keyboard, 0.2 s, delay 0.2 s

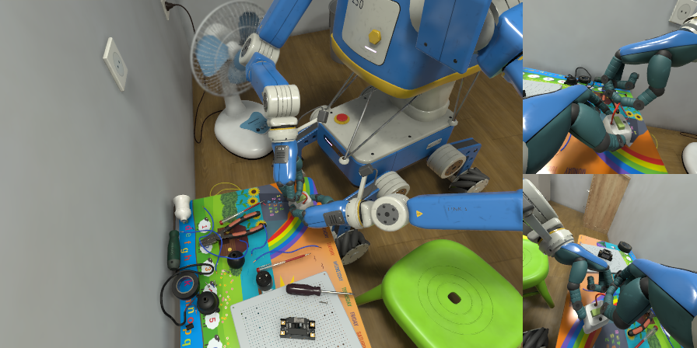R 18 649 456, 26 96 -13, -35 -3 -94, 0, tips 18 40 107, 19 51 109, 6 45 63. L 26 687 457, -39 57 72, 88 0 47, 26, tips 15 -18 124, 15 -73 125, 6 -45 63. Base. Camera 950, -9 77 63, 99 11 0

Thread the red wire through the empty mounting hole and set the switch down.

R> a2 f3 w1 k3 l3 L> x16
